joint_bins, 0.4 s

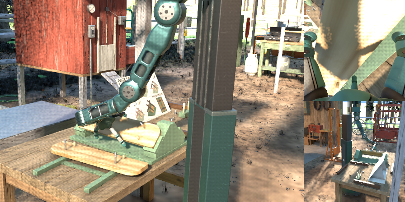R joints 33 19 46 -75 -103 -62, 218 -327 60, -54 -41 -74, 57 47 -68, 148, tips 0 -100 143, 86 50 143, -86 50 143. Torso joints 782. Base. Camera 523 1294 641, -28 -93 -25, -96 28 4

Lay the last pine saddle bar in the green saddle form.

115 122 158 127 110 106 255 128 129 129 127 127 128 129 127 128 128 128 128 128
